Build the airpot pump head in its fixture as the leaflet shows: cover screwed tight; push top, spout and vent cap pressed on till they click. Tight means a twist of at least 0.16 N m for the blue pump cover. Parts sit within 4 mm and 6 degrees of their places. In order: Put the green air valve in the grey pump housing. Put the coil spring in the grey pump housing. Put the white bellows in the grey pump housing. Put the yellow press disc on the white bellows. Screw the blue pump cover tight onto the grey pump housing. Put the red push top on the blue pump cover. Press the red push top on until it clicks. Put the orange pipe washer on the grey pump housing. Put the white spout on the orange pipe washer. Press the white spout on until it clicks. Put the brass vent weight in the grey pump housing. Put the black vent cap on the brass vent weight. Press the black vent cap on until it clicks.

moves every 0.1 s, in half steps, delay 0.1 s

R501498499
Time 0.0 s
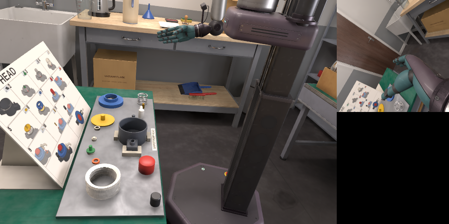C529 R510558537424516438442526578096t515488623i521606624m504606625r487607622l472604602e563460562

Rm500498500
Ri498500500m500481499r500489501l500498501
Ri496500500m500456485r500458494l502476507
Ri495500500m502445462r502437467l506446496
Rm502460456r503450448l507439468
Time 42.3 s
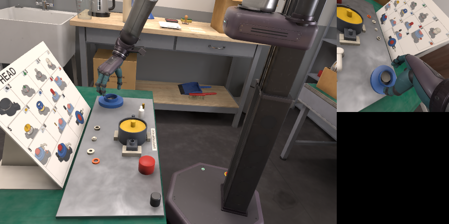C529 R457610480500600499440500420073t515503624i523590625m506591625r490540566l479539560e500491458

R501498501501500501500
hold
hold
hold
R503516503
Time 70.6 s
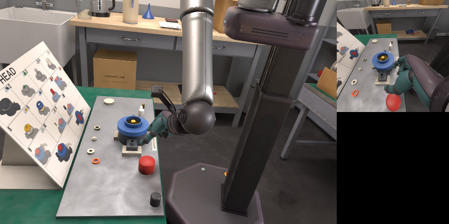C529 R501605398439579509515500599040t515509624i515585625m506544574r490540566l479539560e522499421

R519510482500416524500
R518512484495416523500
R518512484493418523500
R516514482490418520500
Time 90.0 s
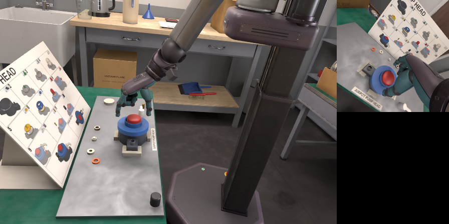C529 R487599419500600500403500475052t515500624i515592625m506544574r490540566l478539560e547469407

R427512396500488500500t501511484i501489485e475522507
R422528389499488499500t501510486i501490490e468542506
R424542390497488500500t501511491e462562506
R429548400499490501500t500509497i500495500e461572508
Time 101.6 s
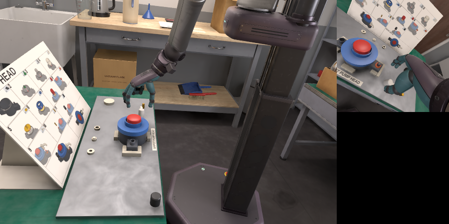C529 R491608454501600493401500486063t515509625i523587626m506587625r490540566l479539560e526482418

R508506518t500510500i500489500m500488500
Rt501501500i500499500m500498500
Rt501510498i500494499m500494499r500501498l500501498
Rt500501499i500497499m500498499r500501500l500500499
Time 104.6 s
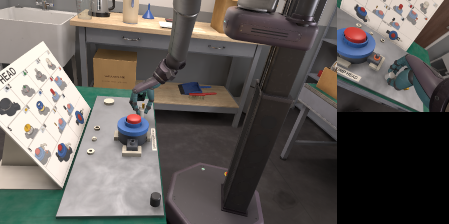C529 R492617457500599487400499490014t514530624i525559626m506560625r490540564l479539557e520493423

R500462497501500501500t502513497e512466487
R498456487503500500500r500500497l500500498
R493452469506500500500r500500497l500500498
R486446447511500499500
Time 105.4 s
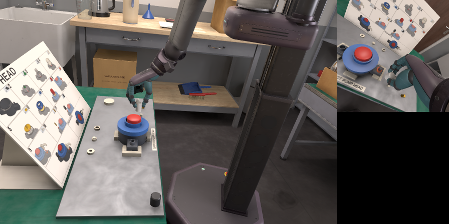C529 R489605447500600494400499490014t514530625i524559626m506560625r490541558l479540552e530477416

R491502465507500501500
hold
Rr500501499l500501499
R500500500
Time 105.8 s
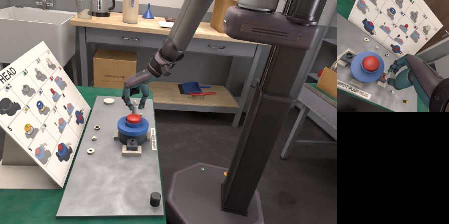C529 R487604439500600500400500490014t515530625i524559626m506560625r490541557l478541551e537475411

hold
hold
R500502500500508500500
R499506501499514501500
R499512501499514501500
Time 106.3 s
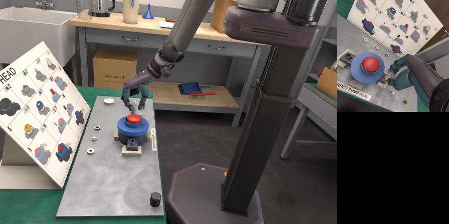C529 R486604439500600500400500492014t515530625i524559626m506560625r490542556l478542550e537475411

R500518503
R500522503
R501524501
hold
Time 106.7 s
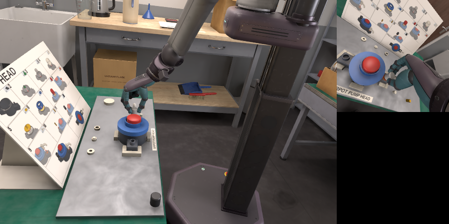C529 R486607439499600499400499497014t515530625i524559626m506560625r490542556l478542550e538478410

R501510501
R501502501
Rt503515495r500501500
Rt504516495i498490497m499494497
Rt504518494m499493496
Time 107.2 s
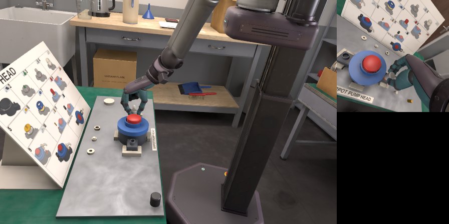C529 R486609439499600499400499497014t515530624i524559626m506560625r490543556l478542550e538480409

Rt502509498i499495499m500496499
Rt499500500i500500499m501500500r500499500
Rt500497500i500502499m501503500
Rt500496500i500504500m500504500
Rt500491500i500512500m500511500r500499502l500499501
Rt500493500i499511500l500499503
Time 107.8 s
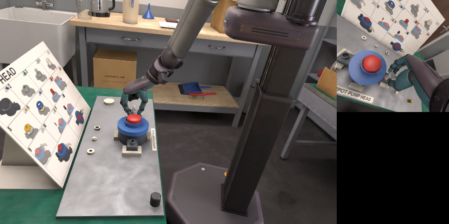C529 R486609439499600499400499497020t515527624i525562626m507562625r490542556l478542550e538480409

Rt500498500i499506499m500506500r500499506l501498506
Rm500501500r500499504l500499504
R501492501i500499500l500500502
R501482501r500500502l500500502
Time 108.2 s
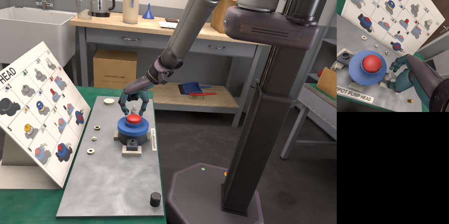C529 R486609439499600499400499497034t515522624i524571625m507571625r490540561l478540555e538480409

R503472500r500500502
R503466500501500499500r500500502
R499468501r500500502l501500502
R486478501r500500502
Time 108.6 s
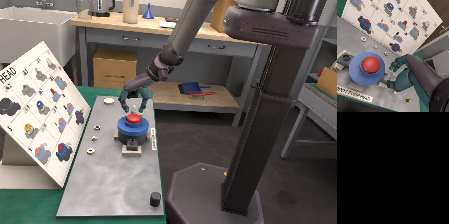C529 R486606439499600499400499497033t515523624i524571626m507571625r490540563l478540557e538477410

R476488503r500500502
R467498500l500499501
R470504500
R483510501
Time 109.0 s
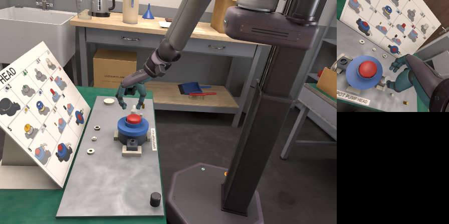C529 R483603438500600500400500497033t515523624i524571626m507571625r490540566l479539559e536473412

R494516500
R501520501
R503524503e508534488
R503530503t501501500e509540487
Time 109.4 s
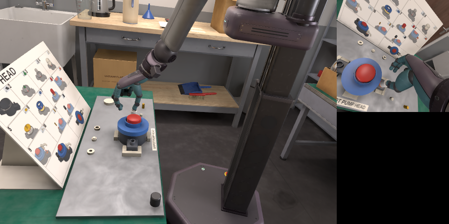C529 R480604438500600500400500497033t514522624i524571626m507571625r490540566l478539560e534475413

R503532503e505538488
hold
R503524503
R503510503t502502501
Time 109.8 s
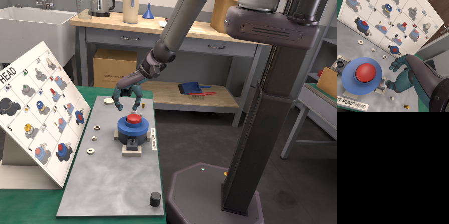C529 R480605438501600499400501497033t514522624i524571626m507571625r490540566l478539560e533475413

R504500501
R504490501
R510486501t502502501
R520486502
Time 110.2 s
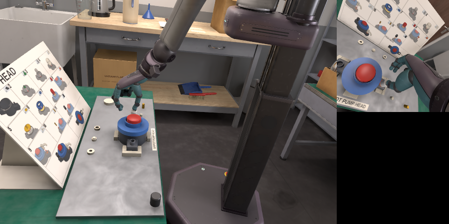C529 R480604438502600500400502497032t515523624i524571626m507571625r490540566l478539560e534474413

R530490503t500499500
R536498503t499499500
R531510501
R521524503
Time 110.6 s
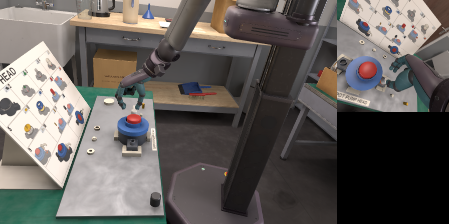C529 R484603438500600500400500497032t516524625i524571626m507571625r490540566l478539560e537474411

R510532501
R504532501
R501524501
hold
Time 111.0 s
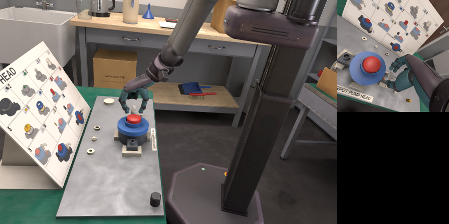C529 R486607438500600500400500497032t515523625i524571626m507571625r490540566l478539560e538478410

hold
hold
hold
Rt500506500i500494500m500495500
hold
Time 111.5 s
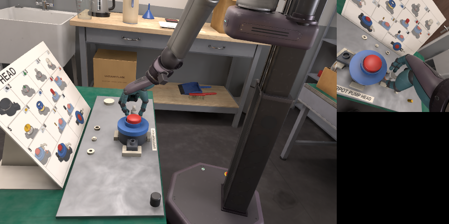C529 R486609439500600500400500497032t515524625i524570626m507571625r490540566l478539560e537480410

Rt500506500i500494500m500495500
Rt500505500i500494500m500495500
Rt500506500i500494500m500495500
Rt500501500i500494500m500495500
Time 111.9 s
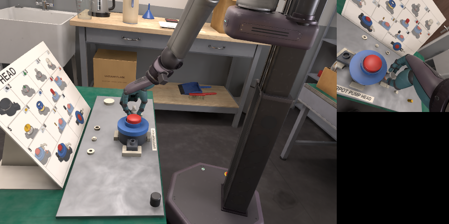C529 R486609439500600500400500497018t515530625i524562626m507564625r490540566l478539560e537480410

Rt500503499i500498500m500499500
Rt500508498i499497499m500498499r500500499
Rt501513496i499495498m499496498r500500497l501500498
Rt501515495i499494497m499495497
R501496501t501514496r500500497l501501497
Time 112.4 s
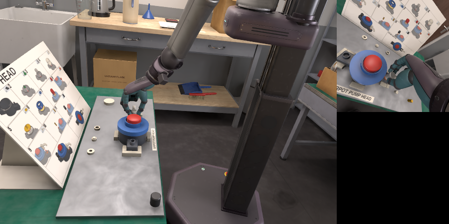C529 R486609439500600500400500497015t515531625i524561626m506562625r490540564l479539558e537480410

R501492501t501513496i499493498m500495498r500500497
R501490501r500500497l501500497
Rr500500497l500500498
hold
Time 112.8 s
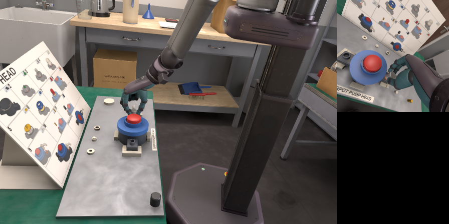C529 R486608438500600500400500497015t515532624i525561626m506562625r490540561l479539555e537479410

Rr500501497l500500498
hold
Rl500501498
hold
R503500503r499501499l500501499
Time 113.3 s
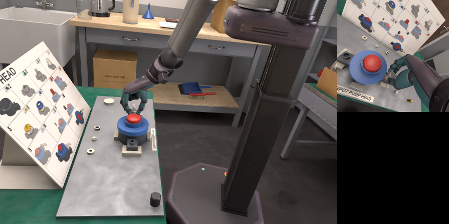C529 R486608438500600500400500497015t516532624i525561626m506562625r491541557l479540552e538479410

R503504503
hold
R501502501r500501499l500501499
hold
hold
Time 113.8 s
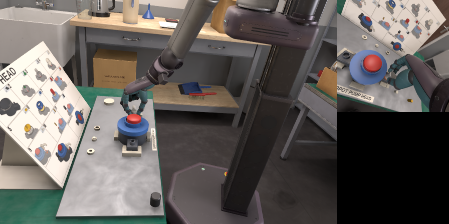C529 R486609439500600500400500497014t516532624i525561626m506562625r490542556l478541551e537480410

Rt500506499i499496499m500497499
Rt501500500i500501500m500500501l500499501
Rt500498500i500502500m500502500
Rt500496500i500504500m500504500
Rt500492499i500510499m500509499r500499502l501500502
Ri500508500m500507500r500499504
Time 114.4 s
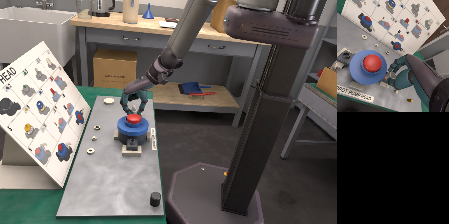C529 R486609439500600500400500497021t515528625i525564626m506565625r490542556l478541552e537480410

Rt500496500i499505500m500503500r500497505l501499505
Rr500499506l500499503
R501492501l500500503
R501482501r500501503l500500502e508486497
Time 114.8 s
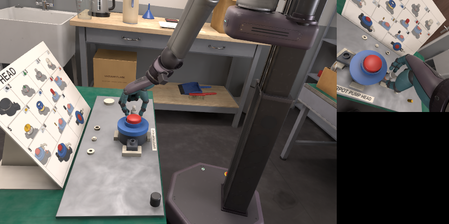C529 R486609438500600500400500497033t515523625i524571626m506570625r490540563l478540556e537480410

R503474503r500500502
R503472503r500500502l500500501
R503476503l500500501
hold
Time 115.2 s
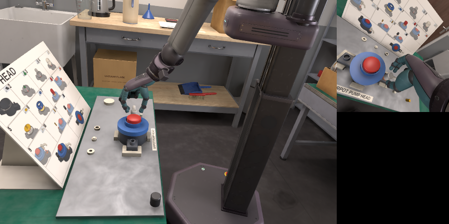C529 R486605439500600500400500497033t515523625i524571626m506570625r490540565l478540558e538477409

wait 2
Rl501499501
hold
R502496504t500505500i500495500m500496500
R505484515500502500500t500508498i500496499m500497499l500500499
R507472534t500504500i500496500m500497500l500501500
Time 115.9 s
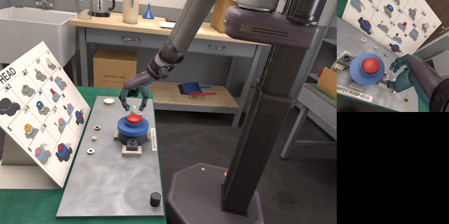C529 R486604438500600500400500497031t515524625i524570626m506569625r490540566l479539560e539475410

R513472566500506500500t500510498i499495499m500495499r500500499l500500499
R517486597500506500500t500498500i500501500m500501500r499500500l500500501
R523506618500508500500t499498500i500501500m500500501r500500501e445532537
R525522628500508500500m500501501r500500501
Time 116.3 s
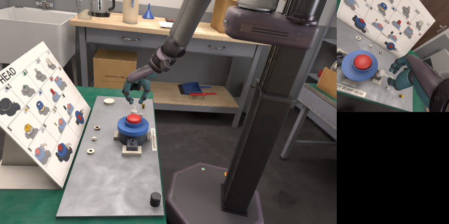C529 R487601447500600500400500500017t516532623i523564625m506565625r490540565l479539559e535472413

R526534626500508500500
R524538616499508501500
R520538594499508501500e450570541
R515534567
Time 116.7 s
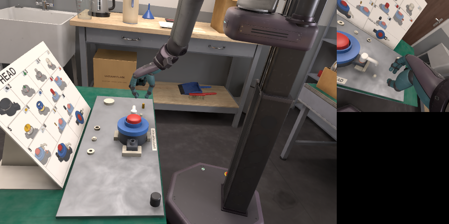C529 R491605467500600500400500504023t515528624i523566625m506566626r490540566l478539560e524482420

R509522538
hold
hold
hold
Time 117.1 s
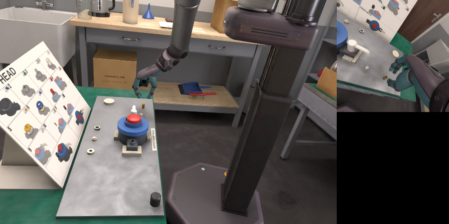C529 R492610476500600500400500506023t515528624i523566625m506566626r490540566l478539560e519489424

hold
R501520501501500499500
R500542500
R501554501
R501552501
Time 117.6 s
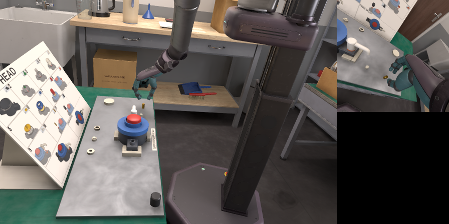C529 R492612476500600500400500506023t515528624i523566625m506566626r490540566l478539560e519491424

R501534501
hold
hold
R501500501
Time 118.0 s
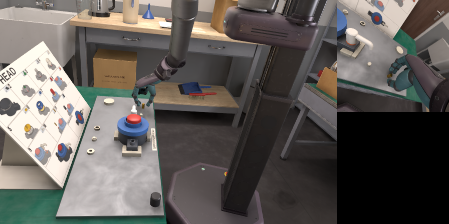C529 R492619476500600500400500506023t515528624i523566625m506566626r490540566l478539560e518497425

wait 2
Rt500504501i500495500m500494500
hold
Rt500505500i500495500m500494499
Rt500506500i500495500m500494500
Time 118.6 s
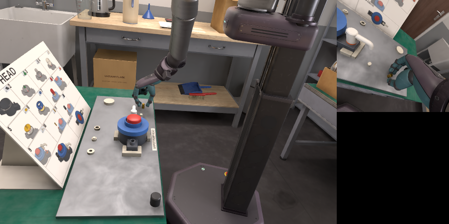C529 R492619476500600500400500506016t515531625i523563625m506561626r490540566l478539560e518498425

Rt500505500i500495500m500495500
Rt500505500i500495500m500495500
Rt500505500i500495500m500494500
Rt500502500i500498500m500499500
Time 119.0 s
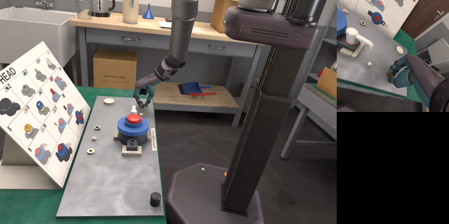C529 R492619476500600500400500506005t515536625i524557626m506555626r490540566l478539560e518498425

Rt501506498i500498499m500498499r500500499l500500499
Rt501511496i499496498m500497497r500500497l501500497
Rt501513495i499494497m499495496
Rt501511496m499495497r500500497l501501497
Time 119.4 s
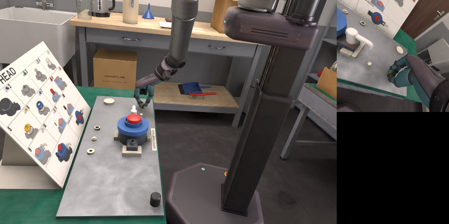C529 R492619476500600500400500506002t515538625i524557626m506554625r490540565l479539559e518498425

R503488500i498491497r500500497l501500497e505494494
R501470496m500498500r500500497l500500498e508474488
R500448476500496500500t502505498i498492497m501501501r500500497l500500498e517450478
R499432448500492500500r500500497l500500498
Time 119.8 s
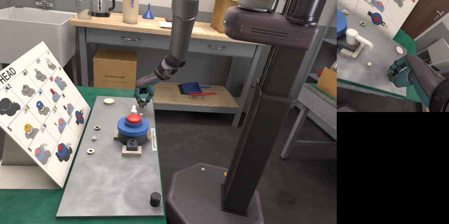C529 R492618476500600500400500506000t514540624i525557626m506550623r490540561l479539555e519497425

R499424415500486500500l500501498
R498426393500482500500t502507498m500501501r500501498l500501498
R498432377500480500500e573404450
R497440370500478500500e580416454
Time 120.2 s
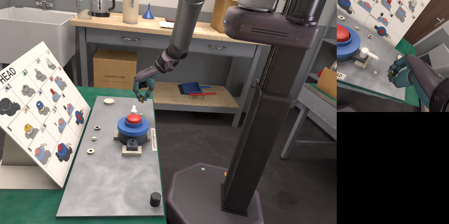C529 R492607464500600501400500500000t515539624i525557625m506551624r490540558l479540553e525483419

R496446364500478500500r500501499l500501499e580420459
R496452361500476500500e579430466
R496458359500476500500e574440472
R496468359500476500500i497492497r499501499e568454475
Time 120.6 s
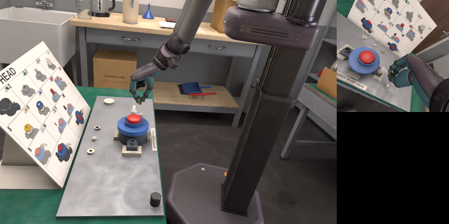C529 R491598442500600501401500488000t515540624i525557625m506551624r490541557l478541552e538469412

R495478357497476500500e557470479
R496494359497476500500
R497518370499478501500
R498550390500482500500m500502501
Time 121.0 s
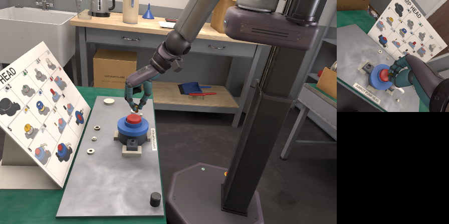C529 R490594419500600500403500474000t515540624i524557625m506550624r490542556l478542551e548463408

R499568424500486500500
R499572459
R502556486t503508498i498491497
R501532499t503507498i498492497m501503501
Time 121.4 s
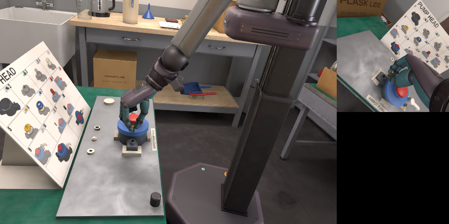C529 R490603404500600501406501466000t515540624i524557625m506550624r490542556l478542551e551472404

hold
Rt502506498
Ri499492497r500501500
hold
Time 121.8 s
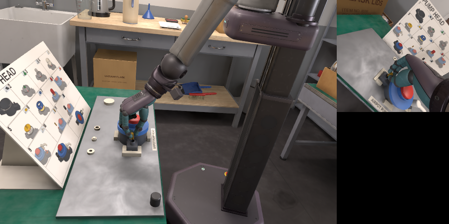C529 R490607403500600500406500465000t515540624i524558626m506551624r490542556l478542551e550476403

hold
R503502503i497490497
R503508503499500501500
R503514503
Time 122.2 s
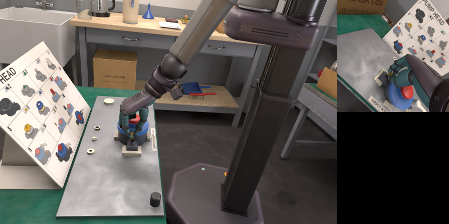C529 R490607403500600500406500465000t515540624i525558626m506551624r490543557l478542551e550476403

R503516503i498492497
R501516501
R501516501
hold
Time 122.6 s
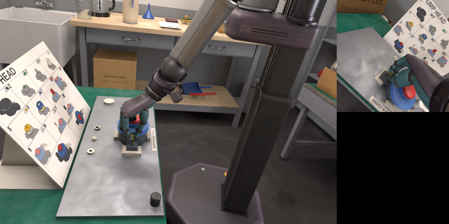C529 R490610403500600500406500465000t515540624i524558626m506551624r490543557l478542551e550479403

R501504501
hold
hold
Rt501503500i499495499m500501501
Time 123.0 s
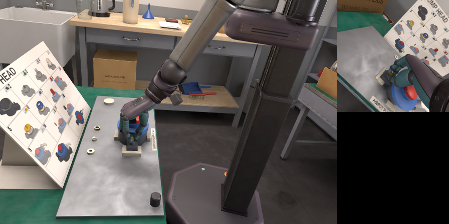C529 R490611403500600500406500465000t515540624i524558626m506551624r490543557l478542551e550481403

Rt500499500i500499500m500501500
Rt500498500i500502500m500503500
Rt500496499i500504499m500505500
Rt500492500i500507499m500512501r500499502l500499501
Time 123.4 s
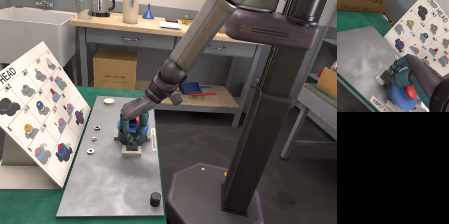C529 R490611403500600500406500465002t515539624i525559626m506551624r490543557l478542551e550481403

Rt500492500i499506499m500512501r500498503l500500503
Rt500495501i499502500m500507501r500499503l500499504
Rr500499507
R501492501t500499500l501497504
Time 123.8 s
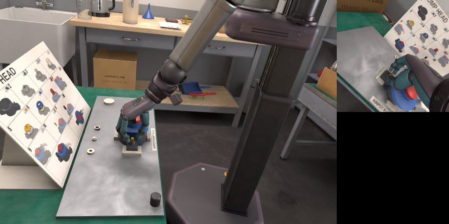C529 R490611403500600500406500465019t515531624i524566625m506564625r490541559l478541554e550481403

R501480501i500499500r500499505l501498503
R501476501l501499503
hold
hold
